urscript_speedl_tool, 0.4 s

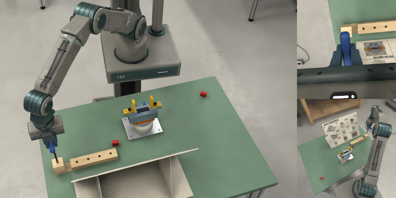R -313 1108 729, 1 100 0, 95 -1 30, 17. Base. Camera 1292, 2 76 65, 100 -3 0

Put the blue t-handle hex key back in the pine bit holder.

speedl(in_tool([0.000, -0.001, 0.011, 0.00, 0.00, 0.00]), a=5)
rq_move(255)
set_base([0.000, 0.000, 0.000])
